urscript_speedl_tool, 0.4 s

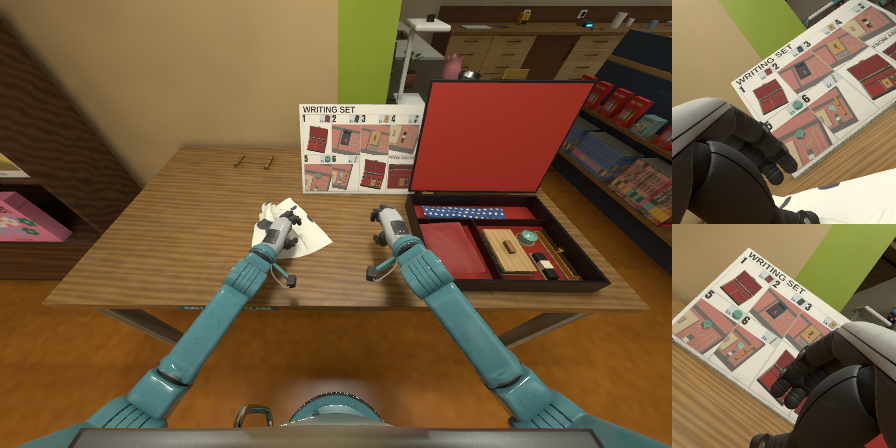R 107 457 388, -19 81 55, -2 -56 83, 34, tips 15 22 124, 21 71 125, 4 72 125. L -119 512 421, 25 74 62, -11 66 -74, 36, tips 15 -21 125, 21 -72 126, 4 -72 125. Base. Head 0 49. Camera 1363, 0 75 66, 100 0 0

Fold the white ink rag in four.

speedl(in_tool([0.108, 0.022, 0.089, -0.12, 0.09, -0.14]), a=5) # right
rq_move(163) # right
set_thumb([0.000, 0.000, 0.000]) # right
set_index([0.000, 0.000, 0.000]) # right
set_middle([0.000, 0.000, 0.000]) # right
speedl(in_tool([-0.078, 0.025, -0.036, 0.01, 0.03, -0.02]), a=5) # left
rq_move(162) # left
set_thumb([0.000, 0.000, 0.000]) # left
set_index([0.000, 0.000, 0.000]) # left
set_middle([0.000, 0.000, 0.000]) # left
set_base([0.000, 0.000, 0.000])
set_head([0.00, 0.00])
